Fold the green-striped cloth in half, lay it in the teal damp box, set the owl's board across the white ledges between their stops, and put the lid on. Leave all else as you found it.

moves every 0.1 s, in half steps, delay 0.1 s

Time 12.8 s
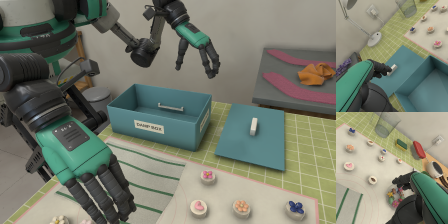C533 R467580312500600500579500438096t515488623i521606624m504606625r487607622l472604602e374572334 L517569410500600499421501562096t515512623i521394624m504394625r487393622l472396602e473577485

hold
B495499500
B485498500
B476497500
B477498499
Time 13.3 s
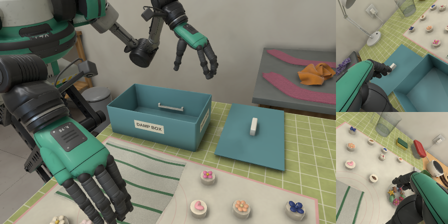C533 R463581314499600500579500438096t515488623i521606624m504606625r487607622l472604602e369572336 L512570413500600499421500562096t515512623i521394624m504394625r487393622l472396602e468577487

hold
hold
hold
hold
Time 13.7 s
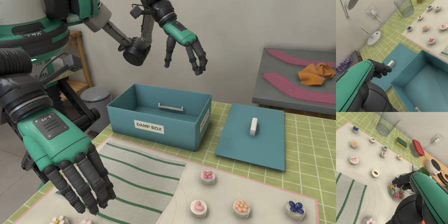C533 R460581316500600500578500438096t515488623i521606624m504606625r487607622l472604602e366572338 L510569415500600499421500562096t515512623i521394624m504394625r487393622l472396602e465577489

hold
hold
hold
hold
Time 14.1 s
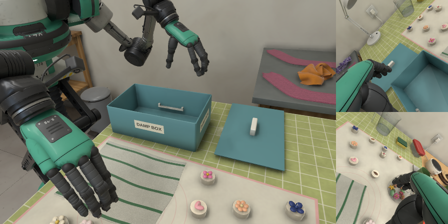C533 R460580316500600499578500438096t515488623i521606624m504606625r487607622l472604602e366572338 L509569415500600499421501562096t515512623i521394624m504394625r487393622l472396602e466577489

hold
R500500500
hold
Lr500502501
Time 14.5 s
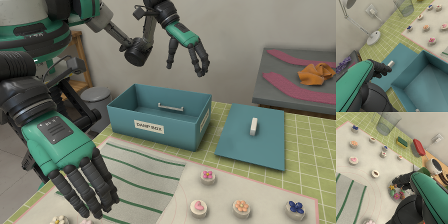C533 R460580316500600500578500438096t515488623i521606624m504606625r487607622l472604602e366572338 L509569415500600499421500562096t515512623i521394624m504394625r487393622l472396602e466577489

Li501500500m501500500r500525500l501510505
Li502500500m502500500r501555484l504540505
Li502500500r502559458l507562483
Lr502538446l506552457
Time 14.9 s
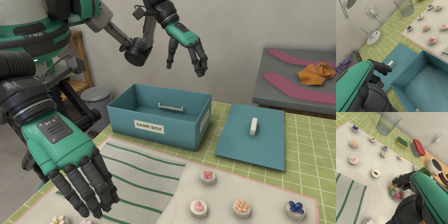C533 R460580316500600500578500438096t515488623i521606624m504606625r487607622l472604602e366572338 L509569415500600499421500562096t515512623i523395624m506394625r488448605l476438606e466577489

Lr502513462l503524456
Ll500502473
Lr500500496l500500493
Ll501500498
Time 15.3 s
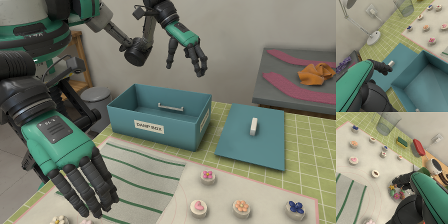C533 R460580316500600500578500438096t515488623i521606624m504606625r487607622l472604602e366572338 L509569415500600499421500562096t515512623i523394624m506394625r490460567l479462562e466577489

Rr500498500 Ll501500498
Ri501500500m501500500r500475500l501490505 Ll501500498
Ri502500500m502500500r501445484l504460505 Ll500500499
Ri502500500r502441459l507438483
Rr502462446l506448457 Ll500499500
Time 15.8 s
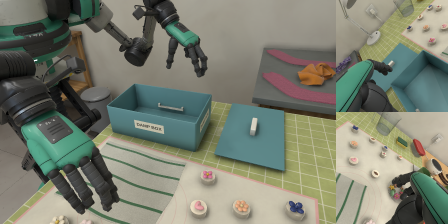C533 R460580316500600500578500438096t515488623i523605624m506606625r488552605l476562606e366572338 L509569415500600499421500562096t515512623i523394624m506394625r490460566l479462560e466577489

Rr501487462l503476456
Rr501499484l500498473
Rl500500493
R498500504500496500500t500503501i500494501m500497500r500500499l500501496 L498500496500502500500t500497501i500506501m500503500
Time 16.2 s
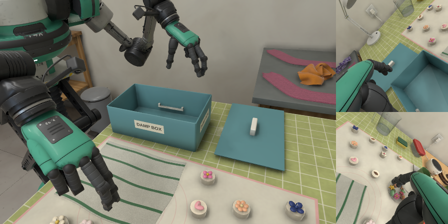C533 R460580316500600500578500438096t515488623i523606624m506606625r490540567l478539561e366572338 L509569415500600499421501562096t515512623i523394624m506394625r490460566l479461560e466577489

R492500519500480500500t500509501i500488501m500491500r500500499 L492502481500510500500t500491501i500512501m500509500
R485502534500462500500t500511501i501486501m500488500 L488506461500522500500t500488501i501514501m500512500
R482502542500450500500t500511500i501488500m500488500l501500500 L482510440500534500500t500489500i501512500m500512500
R481502546502444500500t500511500i500489500m500488500 L474514422500542500500t500489500i500511500m500512500
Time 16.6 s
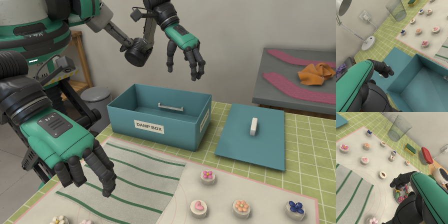C533 R457581322500600499591500459078t515499624i524590626m506594625r490540566l478539560e361572337 L507571407500600500432500573078t515500624i524410626m506406625r490460566l479461560e467577485

R479502552502442500500t500512500i500489500m500488500 L473516414500546500500t500487500i500511500m500512500
R478504557502442500500t500514500i500488500m501488500 L473518412500546500500t500486500i500512500m501512500
R478502557502440500500t500512500i500495500m501488500 L470518411498546500500t500488500i500505500m501512500
R478504555502440500500t500509500i500495500m500495500 L470518409498548500500t500492500i500505500m500505500
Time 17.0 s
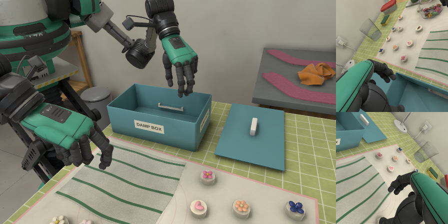C533 R453582334500600500600500503049t515514624i524577626m507579625r490540566l479539560e355572337 L501574388500600501461499592048t515485624i524423626m507421625r490460566l479461560e470575475

R480502554500440500500t500503500i500497500m500495500 L470518409498548500500t500498500i500503500m500505500
R480502554500442500500t500502500 L470518409498548500500t500498500
R480502554502442500500t500502500i500498500m500497500l500500499 L470516409498550500500t500496499i500503499m500504499r500500499l500500499
R480504554502440500500t500509499i499495499m500495499r500500497l500500498 L470516409498550500500t500499500i500501500m500501500r501500500
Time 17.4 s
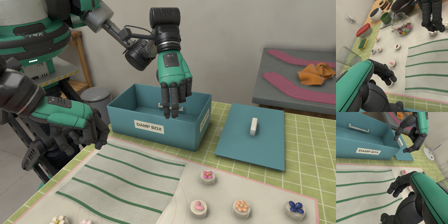C533 R448582346500600499589500546041t515519624i524574626m507574625r490540566l479539560e354571336 L494578367500600501497499600040t515481624i524426625m506426625r490460566l479461560e472571460

R479504552502440500500t500501500i500499500m500499500r500500499l500500499 L470520409498550500500
R479506552502442502500i500501500m500501500r500500501l500500501 L471524413498548500500i500499500e507456433
R481512550500442502500 L473532420498544500500r499500500e512450444
R483524546500444500500 L479542434498536500500r499500500e502458447
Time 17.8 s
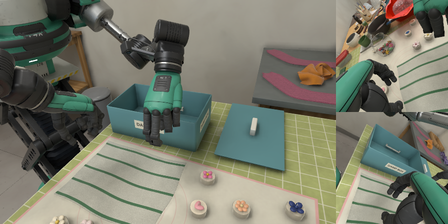C533 R444584358500600500560500580038t515520624i524573625m506574625r490540566l479539560e357571336 L488584349500600501533499594040t515481624i524426625m506426625r491460566l479461559e473561445

R487546534500462500500 L485556455498524502500
R492564521502482500500 L491564473498514500500t500499500
R495572511502494500500 L495568486
R498570504500498500500 L497564494
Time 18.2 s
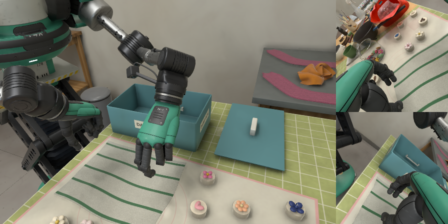C533 R442597363500600500544500590039t515520624i524574625m506574625r490540566l479539560e356574339 L486597341500600501544499590039t515480624i524426625m506426625r490460566l479461559e470560439

R500556502 L500554500
R500538502 L500536502
R500518500 L498518500
hold
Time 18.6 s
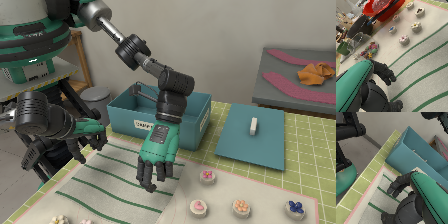C533 R442606363500600500544500590039t515520624i524574625m506574625r490540566l479539560e354576340 L486606341500600500544500590039t515480624i524426625m506426625r490460566l479461559e468562439

hold
hold
hold
R498518502 L500516502
R498534502 L500534502
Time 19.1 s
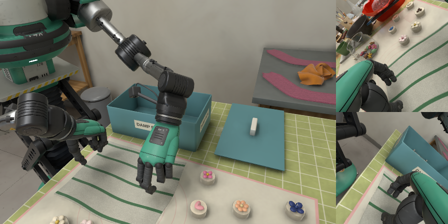C533 R442607363500600500544500590039t515520624i524574625m506574625r490540566l479539560e353576341 L486607341500600500544500590039t515480624i524426625m506426625r490460566l479461559e468562439

R498536502 L500536500
R500530502 L498530498
R500526500 L498526500
R500520500 L500522502
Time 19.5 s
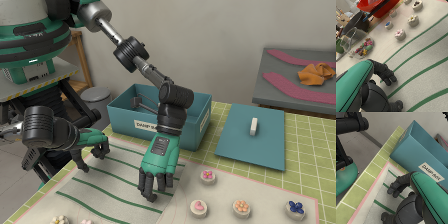C533 R442615363500600500544500590039t515520624i524574625m506574625r490540566l479539560e352577342 L486614341500600500544500590039t515480624i524427625m506426625r490460566l479461559e466564438

R498512500 L500516504
hold
R500508498 Li500499501
Lm500499501
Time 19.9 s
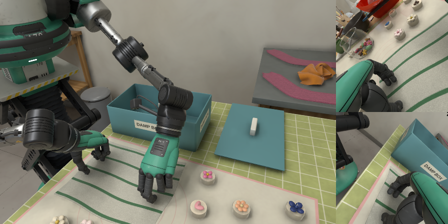C533 R441615363500600499544500590039t515520624i524574625m506574625r490540566l479539560e352577342 L486614341500600499544501590039t515480624i523427625m506427625r490460566l479461559e466564438

Ri500501500
R500506498 L502510502
R500504498 L502506502
L502504502i500498500m500498500
hold
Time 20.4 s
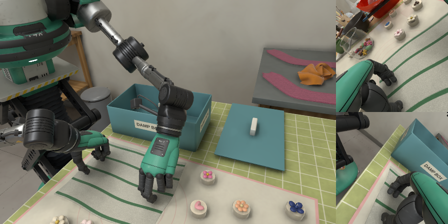C533 R442615363500600500544500590039t515520624i524574625m506574625r490540566l479539560e352577342 L486614341500600500544500590039t515480624i524426625m506426625r490460566l479461559e466564438

Rt501500500
Rt501502500i500498500m500498500 Lt500497500i500502500m500502500
Rt500508500i500492500m500492500 Lt500492500i500509500m500508500
Rt500511500i500488500m500488500 Lt500488500i500512500m500511500
Rt500512500i500488500m500488500 Lt500489500i500512500m500512500
Rt500510500i500495500m500495500 Lt500496499i500502499m500502499
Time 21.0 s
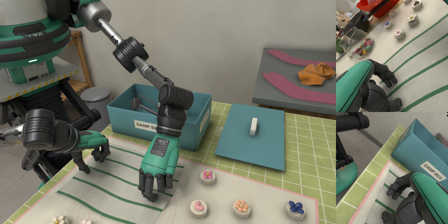C533 R441615363500600500544500590024t515526624i524565625m506565625r490540566l479539560e352577342 L486614341500600500544500590022t515471624i524434626m506434625r490460566l479461559e466564438

Rt500504500i500496500m500496500 Lt501488496i499506498m500505498r500499498l500500498
Rt500504500 Lt502481493i499510497m499509496r500500497l501500497
Rt501507498i499496499m500496499r500500499l500500499 Lt502481494r500500497
Rt502515495i499492497m499493497r500500497l500500497 Lt501488496i499507498r500500497l501499498
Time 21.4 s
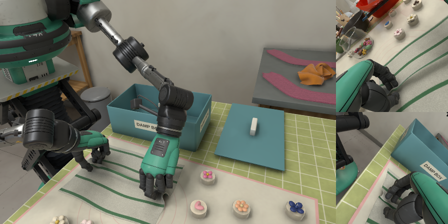C533 R442615363500600500544500590013t515532625i524560626m506560625r490540566l479539560e352577342 L486614341500600500544500590000t516457621i523442624m506443622r490460564l479461557e466564438

Rt503521492i498489496m499490495l501500497 Lm500504499r500500497l501499498
R500500500r500500497 L500500502t501490496i499507498m500505498l500500498
Rt502513495r500500497l501501497 Li499507498m500506498r500500497l500500498
Rr500500497 L500500500t501489496l500500498
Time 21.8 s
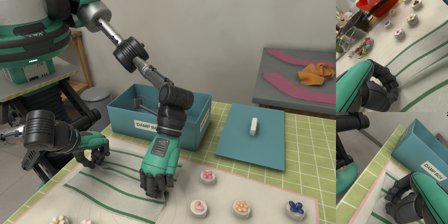C533 R442615363500600500544500590000t515541622i523555624m506555623r490540563l479539557e352577342 L486614341500600500544500590000t517457621i523442624m506443623r490460561l479460555e466564438

Rt502513495m500493498r500500497 Li498508498m500506498r500499497l500499498
Rt502514495r500500497l500500498 Ll500499498
Ri499492497m500493497l500500498 Lt501488495i499509497m500507497r500499498
Rt502515494i499491497m499493496r500501497l500500498 Lt501487495i499509497r500499499l500499499
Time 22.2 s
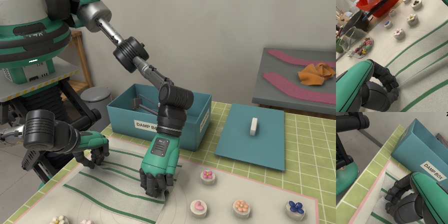C533 R442615363500600500544500590000t515541622i523556624m506555624r490540559l479540554e352577342 L486614341500600500544500590000t516458622i523442625m506444623r490459558l478459552e466564438

R498492500m499492496l500501498 L500492500r500499499l500499499
R498476498 L500478498r500499499
R497460494r499501499 L497460494r500499499
R497448492i498491497l500501499 L495446492r499499499
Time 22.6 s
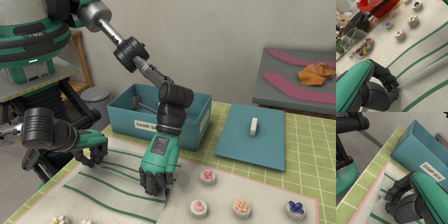C533 R441612363500600500544500590000t515541622i523555625m506554624r490541557l478541551e352576341 L486611341500600500544500590000t517457622i523442625m506444623r490458556l478458551e467563438

R493438489r500502499 L495436488i498510496
R490430483e504488485 L492428483
R490428481t502516494 L490426479r500499500
R490430481 L490430479
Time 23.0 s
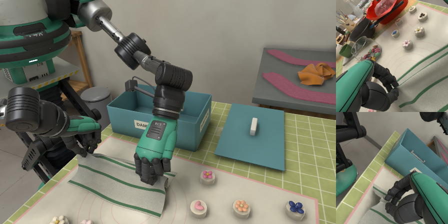C533 R440598360500600500544500590000t515540623i523555625m506554624r490543556l478542551e353573338 L484597338500600500544500590000t517457622i523442625m506444623r489458556l478458551e469558435

R492442483i499490497r499501500 L492442483
R493460489i499490496 L493458489
R498486498m500491496 L498486498
R505516510t502517493 L505516510
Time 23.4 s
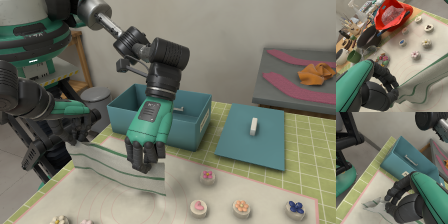C533 R438587357500600500544500590000t515540623i524554625m506554624r490543556l478542551e355571335 L483586335500600500544500590000t517457622i523442625m506444623r490457556l478458551e469554433

R512540523 L512540523
R518554534 L518552532
R521556542 L520558540
R521554546 L521556546
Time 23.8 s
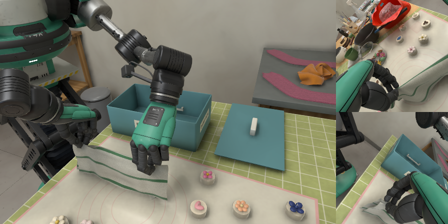C533 R441596362500600500544500590000t515540623i524553625m507554624r490543556l478542551e356574339 L486595340500600500544500590000t517457622i523442625m506444623r490457556l478458551e470560439

R523550550 L523552550
R525548550 L526548552
R526544552 L526544554
R526538556 L526540556e509516547
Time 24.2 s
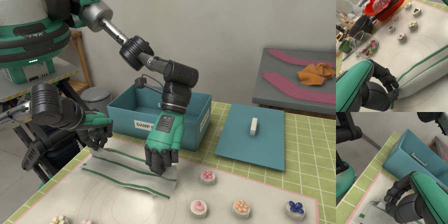C533 R446607373500600500544500590000t515540623i524553625m507554624r490543556l478542551e359579344 L491606351500600500544500590000t517457622i523442625m506444623r490457556l478458551e471567449

R524530552 L525532550e511512543
R521520542 L520520540
R513512525 L511512525
R505502510 L505504510
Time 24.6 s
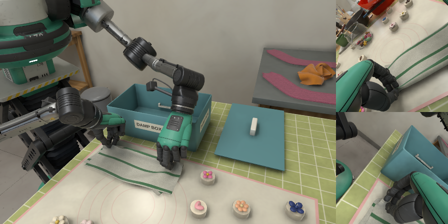C533 R451614383500600500544500590000t515540623i524553625m507554624r490543556l478542551e364581349 L496612361500600500544500590000t517457622i523442625m506444623r490457556l478458551e472569456

hold
R498500500
hold
R500498500 L500496500
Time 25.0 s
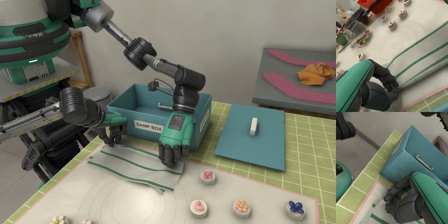C533 R451614384500600500544500590000t515540623i524553625m507554624r490543556l478542551e364581349 L496613361500600500544500590000t517457622i523442625m506444623r490457556l478458551e472569456

R500480498 L500480500
R498460496 L498460498
R498440496 L498440496
R498426496 L500424496
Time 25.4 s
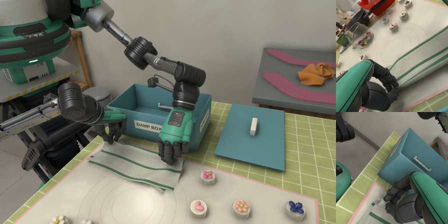C533 R451608383500600500544500590000t515540623i524553625m507554624r490543556l478542551e365580347 L496607361500600500544500590000t517457622i523442625m506444623r490457556l478458551e474567456

R498414498 L500412498
R500404502 L500404500
R500398502 L502398502
R500398502e548476493 L502396502
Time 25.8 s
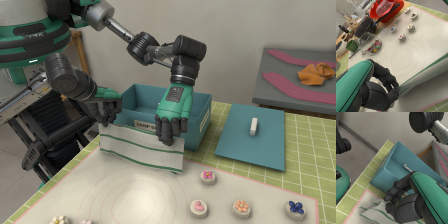C533 R451588383500600500544500590000t515540623i524553625m507554624r490543556l478542551e372575344 L496587361500600500544500590000t517457622i523442625m506444623r490457556l478458551e478561454

R503398508e551464485 L503398508
R506402517e554450474 L506402517
R514426541e559458492 L517424544495498492500
R527452568500496500500 L528450571492498483500
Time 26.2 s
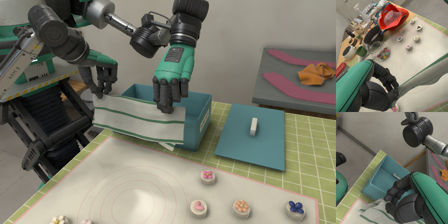C533 R452567386500600500544500590000t515540623i524553625m507554624r490543556l478542551e384567341 L497565364501600499544500590000t517457622i523442625m506444623r490457556l478458551e482555455

R533476581 L534478589492496479500
R531492579500496500500e546472513 L531494587490496481500
R522500560500496500500e530466495 L523502566493498487500
R514500537e519470490 L517502542497498490500
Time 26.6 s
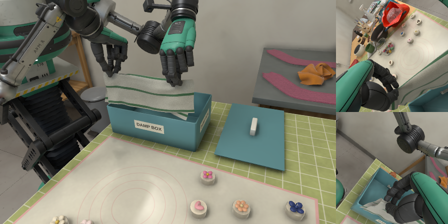C533 R459562402500600500541500591000t515540623i524553625m507554624r490543556l478542551e394561344 L504561382516598492541501591000t517457622i523442625m506444623r490457556l478458551e483558472

R506502515e507484493 L508502519
L503500506
R500500500
hold
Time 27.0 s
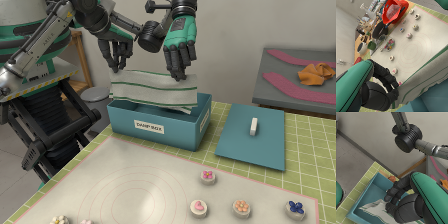C533 R460563405500600500541500591000t515540623i524553625m507554624r490543556l478542551e395559343 L505561385519598492541500591000t517457622i523442625m506444623r490457556l478458551e483559475

hold
hold
hold
hold
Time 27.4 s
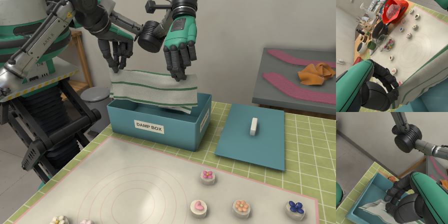C533 R460562406500600500541500591000t515540623i524553625m507554624r490543556l478542551e395559343 L505561386519598492541500591000t517457622i523442625m506444623r490457556l478458551e483559475

hold
hold
R498520500 L500520498
R498542500 L498542498
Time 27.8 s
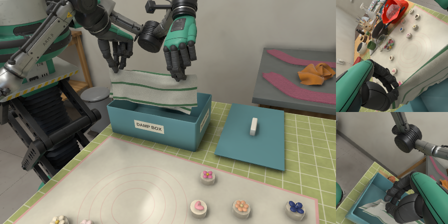C533 R460563406500600500541500591000t515540623i524553625m507554624r490543556l478542551e395560343 L506562385519598492541500591000t517457622i523442625m506444623r490457556l478458551e483559475

R498562498 L498562498
R498572498 L498572498
R496576498 L496578498500502498500
R498576500 L496578498
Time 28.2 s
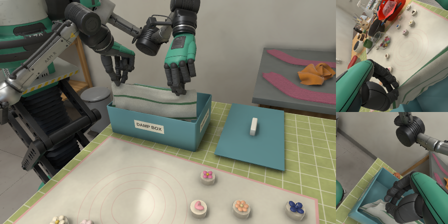C533 R460577405500600500541500591000t515540623i524553625m507554624r490543556l478542551e388566343 L505576385519598492541500591000t517457622i523442625m506444623r490457556l478458551e479565479

R501576506500502500500 L501576506
R506574515 L506574515
R513568529502500498500 L513568529
R519560542504500498500 L519560542504500498500
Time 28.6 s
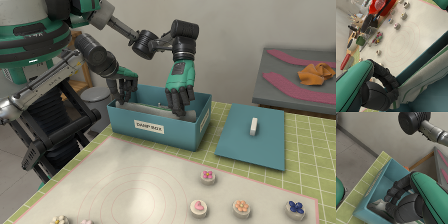C533 R461594407500600500541500591000t515540623i524553625m507554624r490543556l478542551e385571347 L506593387519598492541500591000t517457622i523442625m506444623r490457556l478458551e474569485

R521554550506500497500 L523554550
R524550554506500495500 L524550554506498497500
R526548556508500495500 L524548554508498497500
R524542554508500495500 L524544554508500497500
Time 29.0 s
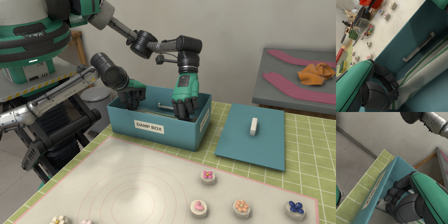C533 R466606418502600504541496591000t515540623i524553625m507554624r490543556l478542551e387575355 L511605398521598496541495591000t517457622i523442625m506444623r490457556l478458551e472570493

R521532546508502495500 L521534544508500497500t501486495
R516522535508502495500m499492496 L516522533508500497500t501487495m499506498
Rt502509496i498497498m499498498r500499502l500499501 L506510515t500494497i499505498m500502499r500501502l500501501
R498500498t501495500i499508500m500508500r500499503l501498505 L498502500t499508501i500495500m500493501r500503504l501502505
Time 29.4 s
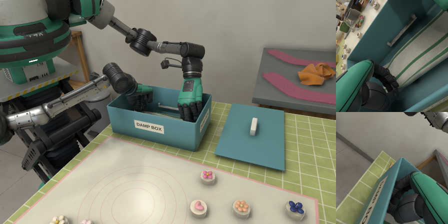C533 R470613427504599509541490590000t515540623i524553625m506554624r490543556l478542551e388578360 L515611407523597501540490591000t516457622i523442625m506444624r490457556l478458551e471569497

R497498492t501484502i500515501m500515501r500498508l500499506 L497498492t499518502i501489500m500487501r500502508l501503506
R497498492t500481502i500516501m500516502r500498507l501498507 L497496490t499520503i501487501m500486502r500501505l501502506
Rt500487501i500510500m500510501 Lt499513502i501492501m500492501
R498494498i500503500m500503500r500499503 L498496498i500497500r500500502
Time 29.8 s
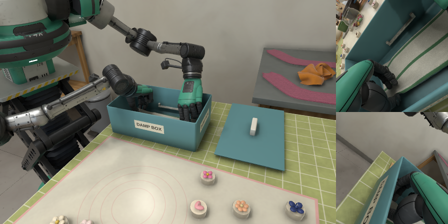C533 R469613426504599509541490590028t515526624i524569625m506569625r490541564l478539558e387578359 L514611406523597501541490591028t515474624i524431625m506431625r490459563l479461557e472569496

R498478496498498502500 L498478496496500500500t500501500r500500502l500500502
R497460492494500503500 L495460492494500501500r500500502
R495454492492500503500 L495454492494500503500r500500502
R495460492494500503500 L497460492494500503500
